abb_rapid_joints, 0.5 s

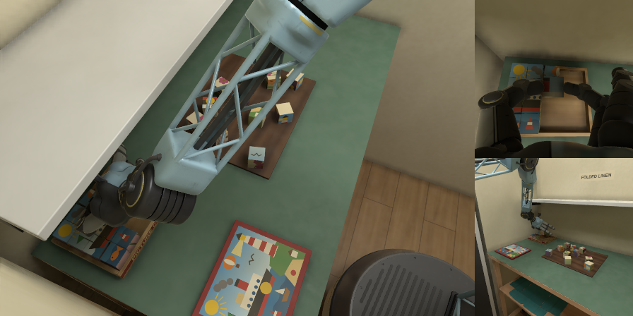R joints -2 68 38 91 -127 41 -159, 890 361 97, 71 8 -70, 16 -99 5, 32, tips 0 -29 157, 30 111 168, 0 26 160, -30 111 168. Torso joints 615. Camera 482 459 738, 29 -45 -84, -83 -56 1
MoveAbsJ [-2.5,67.6,38.0,90.5,-126.7,41.2,-158.6], vmax, fine, tool0;
g_MoveTo 32.0;
Set_thumb [0.0,-29.3,157.4];
Set_index [30.3,110.6,167.9];
Set_middle [0.0,26.0,160.0];
Set_ring [-30.3,110.5,167.9];
Set_torso [614.9];

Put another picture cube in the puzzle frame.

MoveAbsJ [-5.4,69.3,34.1,88.8,-128.4,40.0,-154.2], vmax, fine, tool0;
g_MoveTo 17.0;
Set_thumb [0.0,-27.7,156.7];
Set_index [30.3,110.7,167.3];
Set_middle [0.0,23.1,158.9];
Set_ring [-30.3,110.3,168.1];
Set_torso [614.0];
